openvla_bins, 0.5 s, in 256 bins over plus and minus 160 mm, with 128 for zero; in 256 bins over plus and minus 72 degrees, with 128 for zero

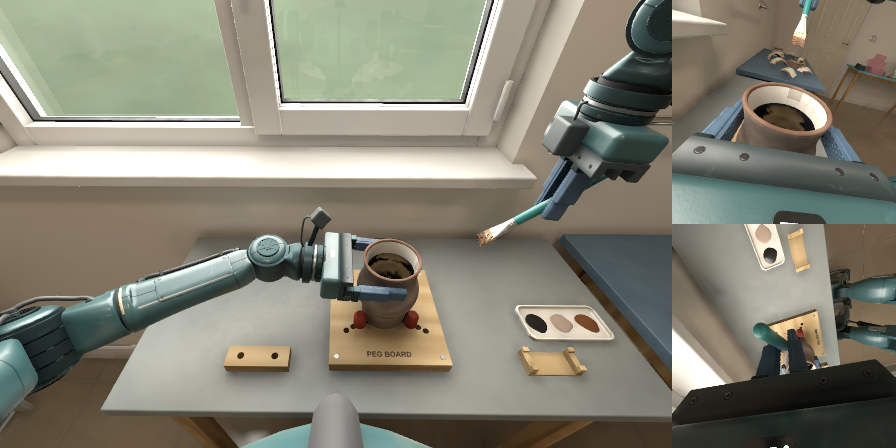R 288 -24 381, -5 76 65, -11 64 -76, 11. L 97 77 481, 99 10 7, -1 64 -77, 93. Base. Head 0 40. Camera 518, 0 -77 -64

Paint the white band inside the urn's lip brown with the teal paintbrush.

211 160 151 128 128 131 1 128 128 128 128 128 128 192 128 128 128 128 128
